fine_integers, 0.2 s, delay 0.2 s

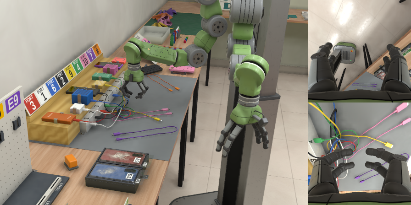R 402 -215 105, -1 -3 -100, -86 51 0, 26, tips 18 -21 131, 18 21 131, -18 21 131, -18 -21 131. L 250 578 255, 0 0 -100, 100 10 0, 126, tips 18 74 147, 18 -74 147, -18 -74 147, -18 74 147. Base. Camera 847 1561 893, -27 -87 -41, -96 28 3
40187,-21516,10522,15367,-27125,245,2606,1841,-2103,13064,1842,2103,13076,-1842,2058,13082,-1842,-2068,13060,24975,57823,25484,21078,23293,-10,12610,1842,7400,14657,1842,-7406,14654,-1842,-7406,14654,-1842,7408,14654,0,0,0

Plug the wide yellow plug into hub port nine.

37478,-17003,9012,22227,-22069,152,2592,1841,-2065,13060,1842,2130,13088,-1842,2073,13081,-1842,-2078,13052,24977,57819,25485,21075,23291,2,12610,1842,7400,14657,1842,-7406,14654,-1842,-7406,14654,-1842,7408,14654,22,-10,1
